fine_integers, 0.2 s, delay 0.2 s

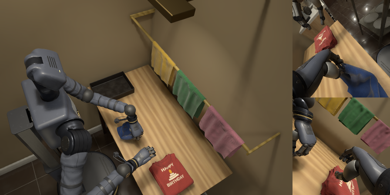R 397 -295 1003, 49 11 -87, 84 19 50, 44, tips 15 17 124, 21 76 125, 4 76 125, -13 76 122, -28 79 110. L 407 -111 898, 0 11 -99, 2 99 11, 0, tips 17 -42 123, 22 -57 126, 4 -57 125, -12 -52 122, -27 -54 109. Base. Camera 99 -693 2248, 33 49 -81, 86 -50 4
39665,-29535,100257,17187,21564,5764,4388,1486,1720,12402,2129,7587,12538,378,7628,12510,-1256,7635,12163,-2804,7897,10957,40726,-11080,89805,330,31364,1738,16,1704,-4184,12252,2173,-5698,12560,403,-5701,12464,-1246,-5170,12175,-2723,-5361,10925,0,0,0

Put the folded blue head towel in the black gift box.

39685,-29526,100250,17187,21567,5767,4418,1465,1699,12401,2122,7514,12536,381,7635,12506,-1253,7650,12163,-2799,7916,10955,40611,-13520,87515,346,31336,2017,0,1726,-5281,11838,2088,-4788,12231,436,-5394,12357,-1243,-5227,12164,-2715,-5358,10925,-11,1,1
